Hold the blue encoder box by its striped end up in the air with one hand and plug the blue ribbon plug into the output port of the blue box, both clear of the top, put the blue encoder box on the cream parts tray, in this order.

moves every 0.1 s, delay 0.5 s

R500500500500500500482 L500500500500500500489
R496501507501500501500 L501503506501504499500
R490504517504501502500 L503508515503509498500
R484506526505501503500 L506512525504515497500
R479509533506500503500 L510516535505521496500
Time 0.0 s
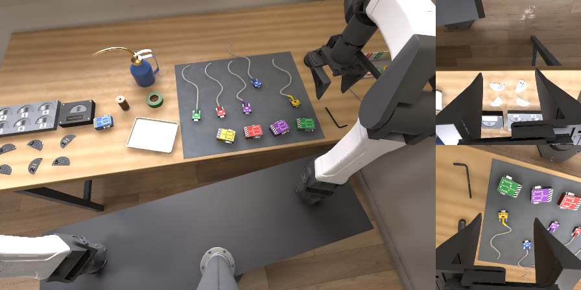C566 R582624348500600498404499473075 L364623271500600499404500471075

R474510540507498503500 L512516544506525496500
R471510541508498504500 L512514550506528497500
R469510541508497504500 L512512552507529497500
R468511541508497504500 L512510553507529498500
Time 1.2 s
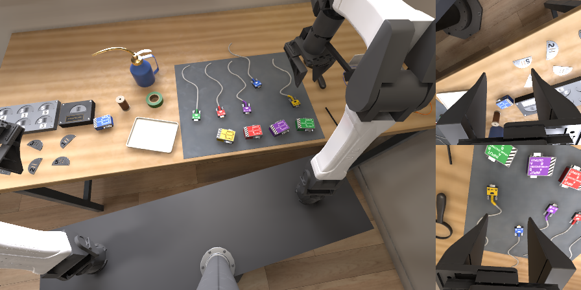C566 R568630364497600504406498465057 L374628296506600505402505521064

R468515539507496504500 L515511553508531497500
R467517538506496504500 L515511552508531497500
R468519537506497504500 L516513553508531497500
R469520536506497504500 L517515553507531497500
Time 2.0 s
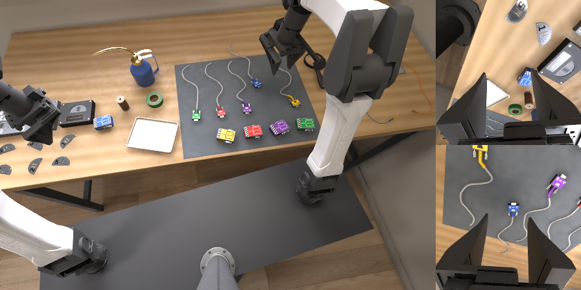C566 R553636382493599512410499456057 L384634322515599508428505569064

R473531530505497504500 L518527551508529497500
R477538521502498503500 L516529548508526498500
R483539512500498503500 L514533540506522498500
R487536507499499502500 L511537531504517498500
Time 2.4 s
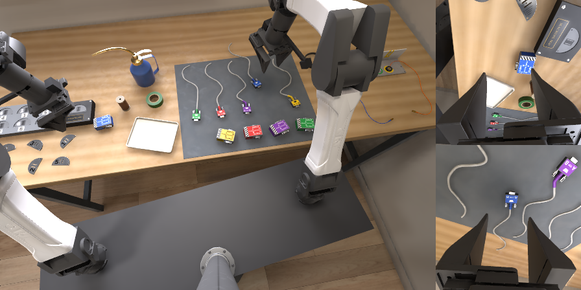C566 R547642389491598515412500453057 L389638335519598508449503586064

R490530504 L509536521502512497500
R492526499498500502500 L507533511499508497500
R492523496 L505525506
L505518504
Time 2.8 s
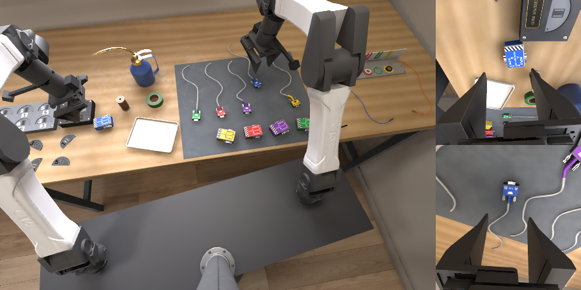C566 R542648395490598518413500450057 L393644345522597507469500595064

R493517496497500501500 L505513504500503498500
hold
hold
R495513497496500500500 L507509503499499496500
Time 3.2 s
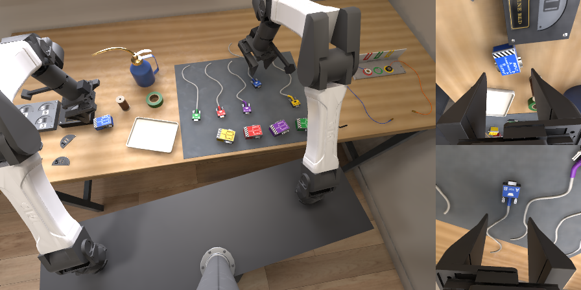C566 R540654397489598518414500449057 L395654351524597504481501598064

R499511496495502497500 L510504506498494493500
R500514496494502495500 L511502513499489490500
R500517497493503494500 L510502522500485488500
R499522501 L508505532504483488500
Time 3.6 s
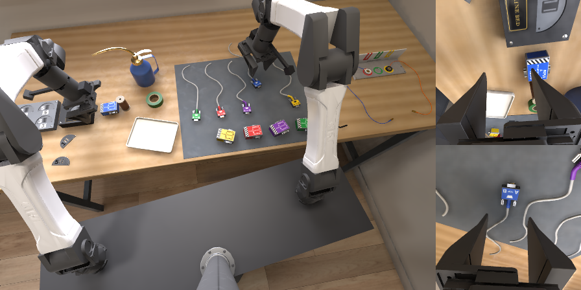C566 R540655397489598518414500449057 L395655351524597504482500598064

R497528505497502495500 L505510539507483488500
R498534502497502496500 L504524534506485489500
R499538496496502496500 L502540525503488491500
R499537496496501496500 L501547515501491493500
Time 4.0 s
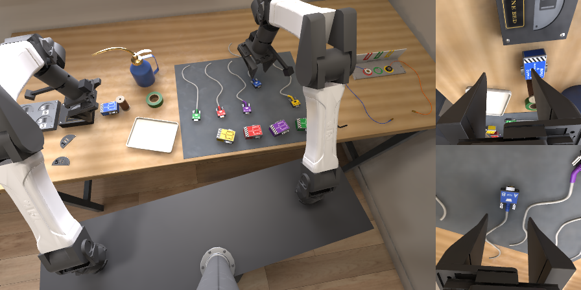C566 R540657396490598516414499450057 L396655352526596505480500598064

R500533495497501497500 L500546507499494495500
R501530494 L500539501498496496500
R501526493497501497500 L501532496497497496500
R501521495 L501526495
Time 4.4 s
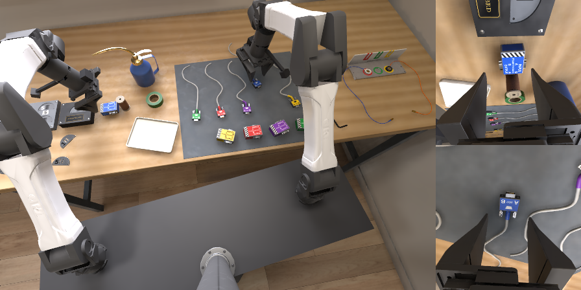C566 R540662397493599512413500451057 L397655362533593515467497594064

hold
R500517496 L501519495497498497500
hold
R500516495498501498460 L500516496497498497460
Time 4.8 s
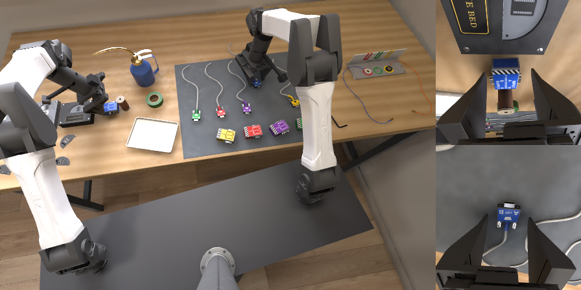C566 R540668396495599510413500451057 L398664365536592517462497593064

R500516495498501498460 L500516496497498497460
R500516495498501498460 L500515496497498497460
R501516495498500498466 L500514497498498497460
L500514497498498498490
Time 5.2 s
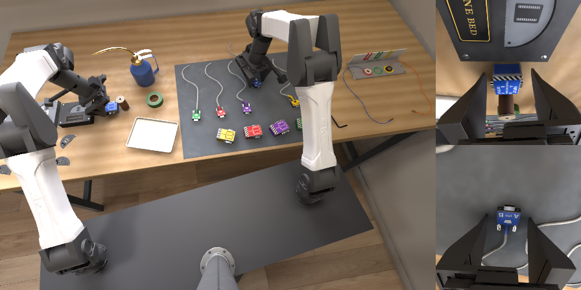C566 R540670396495599510413500451057 L398667365536592517462498592064

R499502497501502499500 L498500498500496499490
R497480500507504501500 L495479501505491500490
R495461496510509503500 L494466494507485502500
R495445488511515504500 L494459482508478503500
